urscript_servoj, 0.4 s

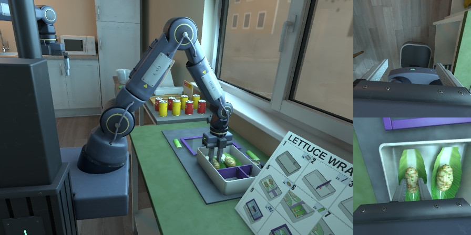R joints 88 16 3 110 -5 35 -92, 86 -575 47, 0 1 -100, 17 -99 -1, 26. L joints -37 13 -2 91 -16 88 37, 368 82 344, 0 0 -100, 0 -100 0, 110. Torso joints 481. Base. Camera -677 -254 530, 92 -18 -35, -18 -98 5
servoj([1.5387, 0.2733, 0.0525, 1.9135, -0.0789, 0.6126, -1.6058]) # right
rq_move(196) # right
servoj([-0.6426, 0.2213, -0.0275, 1.5911, -0.2776, 1.5387, 0.6535]) # left
rq_move(0) # left
set_torso([0.481])
set_base([0.000, 0.000, 0.0000])

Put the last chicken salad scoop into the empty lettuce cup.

servoj([1.5378, 0.2723, 0.0523, 1.9134, -0.0794, 0.6131, -1.6052]) # right
rq_move(162) # right
